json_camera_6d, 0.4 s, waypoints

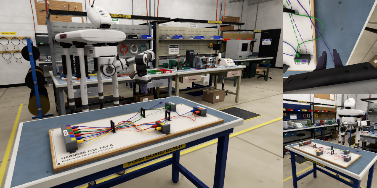R 21 -18 1284, 12 91 39, -74 -17 65, 21. Base. Camera 437, -1 -97 -25
{"arm": {"position": [0.021, -0.018, 1.284], "rotation": [-0.659, 0.367, -0.656, -0.742, -0.174, 0.648], "gripper": 0.021}, "base": [0.000, 0.000, 0.000]}

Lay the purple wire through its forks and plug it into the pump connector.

{"arm": {"position": [0.123, -0.042, 1.392], "rotation": [-0.559, 0.498, -0.663, -0.805, -0.133, 0.578], "gripper": 0.021}, "base": [0.000, 0.000, 0.000]}
